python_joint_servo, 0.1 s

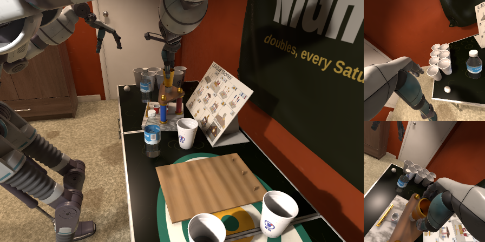R joints 129 18 -120 111 74 -27 32, 581 180 261, 1 1 -100, 30 95 1, 61, tips 21 17 153, 34 98 154, 9 99 155. L joints -15 31 62 143 48 -90 22, 314 581 284, 2 2 -100, -87 -50 -3, 119, tips 21 14 152, 30 -130 154, 6 -130 154. Torso joints 476. Base. Camera 333 -846 624, 26 81 -52, 96 -28 5
right.servo_j([2.255, 0.309, -2.097, 1.940, 1.285, -0.463, 0.562])
right.gripper.move(0.061)
right.move_thumb(0.021, 0.017, 0.153)
right.move_index(0.034, 0.098, 0.154)
right.move_middle(0.009, 0.099, 0.155)
left.servo_j([-0.259, 0.544, 1.078, 2.496, 0.831, -1.571, 0.377])
left.gripper.move(0.119)
left.move_thumb(0.021, 0.014, 0.152)
left.move_index(0.030, -0.130, 0.154)
left.move_middle(0.006, -0.130, 0.154)
torso.move(0.476)
base.move(0.000, 0.000, 0.000)

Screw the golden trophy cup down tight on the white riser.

right.servo_j([2.274, 0.297, -2.124, 1.904, 1.517, -0.396, 0.272])
right.move_thumb(0.022, 0.017, 0.153)
left.servo_j([-0.258, 0.545, 1.078, 2.497, 0.831, -1.573, 0.378])
